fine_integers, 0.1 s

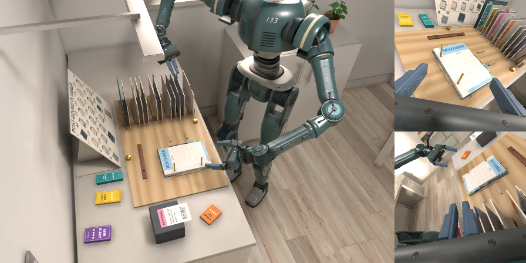R 369 -246 261, 34 81 -47, 73 -54 -41, 9. L 548 146 149, 24 -85 -46, -95 -30 7, 110. Base. Camera 1266 677 1199, -53 -46 -72, -67 74 2
36891,-24609,26136,-20629,-7489,-8833,944,54756,14616,14906,18350,-12794,10464,11000,0,0,0

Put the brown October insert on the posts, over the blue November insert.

34571,-29347,23836,-21337,-9122,-9086,972,54782,14597,14874,18357,-12797,10461,11000,7,-11,3
